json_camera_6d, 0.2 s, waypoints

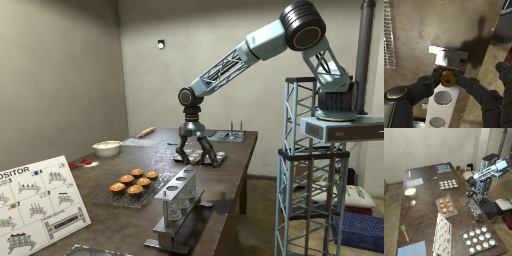R 5 142 1080, 3 98 20, 98 1 -19, 23, tips 0 -24 175, 30 95 176, 0 22 177, -30 94 176. Base. Camera 566, -3 -98 -20
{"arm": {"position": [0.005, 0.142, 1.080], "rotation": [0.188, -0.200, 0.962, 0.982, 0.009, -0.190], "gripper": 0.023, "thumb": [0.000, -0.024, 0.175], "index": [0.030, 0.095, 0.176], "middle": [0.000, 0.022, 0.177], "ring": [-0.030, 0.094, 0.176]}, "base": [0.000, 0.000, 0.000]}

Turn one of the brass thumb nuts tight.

{"arm": {"position": [0.006, 0.141, 1.080], "rotation": [0.185, -0.200, 0.962, 0.982, 0.009, -0.187], "gripper": 0.011, "thumb": [0.000, -0.026, 0.175], "index": [0.030, 0.095, 0.176], "middle": [0.000, 0.023, 0.177], "ring": [-0.030, 0.094, 0.176]}, "base": [0.000, 0.000, -0.001]}
